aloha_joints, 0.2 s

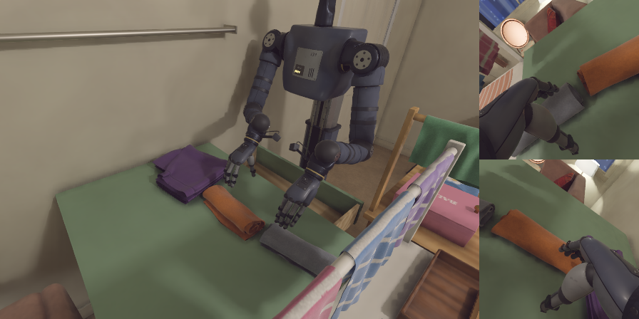R joints 25 -1 -50 90 -9 -77 55, 520 77 880, 4 13 -99, 100 0 4, 96, tips 15 -9 124, 21 103 125, 3 103 125, -13 104 122, -27 100 104. L joints 5 14 7 106 17 -74 4, 524 310 886, 3 -7 -100, -100 -9 -3, 96, tips 15 11 123, 21 -104 125, 4 -105 125, -12 -106 122, -28 -103 103. Torso joints 789. Base. Camera 1039 646 1441, -56 -64 -53, -76 65 3
[0.094, 0.253, 0.122, 1.855, 0.288, -1.295, 0.069, 1.00, 0.015, 0.011, 0.123, 0.021, -0.104, 0.125, 0.004, -0.105, 0.125, -0.012, -0.106, 0.122, -0.028, -0.103, 0.103, 0.435, -0.025, -0.876, 1.570, -0.152, -1.346, 0.958, 1.00, 0.015, -0.009, 0.124, 0.021, 0.103, 0.125, 0.003, 0.103, 0.125, -0.013, 0.104, 0.122, -0.027, 0.100, 0.104, 0.789, 0.000, 0.000, 0.000]

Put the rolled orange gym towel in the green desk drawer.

[0.157, 0.288, 0.145, 1.777, 0.301, -1.312, 0.062, 1.00, 0.015, 0.013, 0.123, 0.021, -0.105, 0.125, 0.004, -0.107, 0.125, -0.012, -0.106, 0.122, -0.028, -0.104, 0.102, 0.573, -0.043, -0.922, 1.431, -0.039, -1.311, 1.015, 1.00, 0.016, -0.012, 0.123, 0.021, 0.106, 0.124, 0.004, 0.106, 0.126, -0.012, 0.107, 0.122, -0.028, 0.104, 0.102, 0.788, 0.000, 0.000, 0.000]
